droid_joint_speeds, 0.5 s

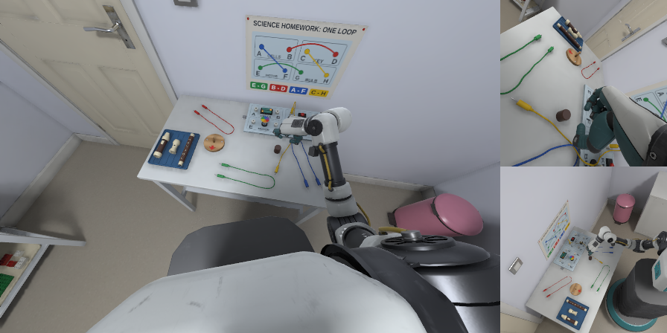R joints 15 21 117 46 -86 -44, 488 -230 91, 22 -5 -97, 54 84 8, 16, tips 17 25 106, 18 69 108, 6 43 74, -10 40 66, -21 39 60. Torso joints 278. Base. Head -9 57. Camera 102 -15 637, 46 -9 -88, -16 -99 1

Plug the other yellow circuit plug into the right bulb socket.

[-0.12, 0.05, -0.13, 0.45, -0.19, 0.57, 0.83, 0.000, 0.000, 0.000, 0.000, 0.000, 0.000, 0.000, 0.000, 0.000, 0.000, 0.000, 0.000, 0.000, 0.000, 0.000, 0.000, 0.000, 0.000, 0.000, 0.00, 0.00]
